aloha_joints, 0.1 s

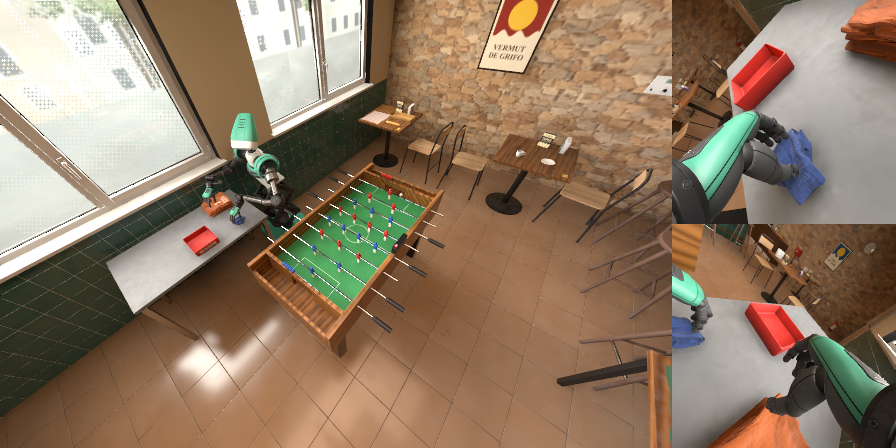R joints 42 31 -40 110 42 -66 10, 530 -34 154, 17 13 -98, 75 63 21, 41, tips 15 8 125, 15 85 126, 6 44 75, -10 40 66, -21 39 59. L joints 28 54 -49 127 19 -74 60, 435 162 44, 2 0 -100, -100 2 -2, 46, tips 15 -20 127, 21 -80 128, 4 -82 128, -13 -82 124, -29 -83 110. Torso joints 260. Base. Camera 635 1816 1436, -41 -53 -74, -74 67 -6
[0.493, 0.936, -0.849, 2.215, 0.330, -1.289, 1.039, 0.47, 0.015, -0.020, 0.127, 0.021, -0.080, 0.128, 0.004, -0.082, 0.128, -0.013, -0.082, 0.124, -0.029, -0.083, 0.110, 0.741, 0.543, -0.694, 1.926, 0.731, -1.151, 0.171, 0.43, 0.015, 0.008, 0.125, 0.015, 0.085, 0.126, 0.006, 0.044, 0.075, -0.010, 0.040, 0.066, -0.021, 0.039, 0.059, 0.260, 0.000, 0.000, 0.000]

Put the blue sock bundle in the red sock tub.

[0.502, 0.941, -0.836, 2.230, 0.358, -1.305, 1.035, 1.00, 0.015, 0.012, 0.123, 0.021, -0.106, 0.125, 0.004, -0.106, 0.125, -0.012, -0.104, 0.122, -0.029, -0.104, 0.103, 0.741, 0.543, -0.694, 1.926, 0.732, -1.151, 0.171, 0.43, 0.015, 0.008, 0.125, 0.015, 0.085, 0.126, 0.006, 0.043, 0.075, -0.010, 0.040, 0.066, -0.021, 0.039, 0.059, 0.260, 0.000, 0.000, 0.000]
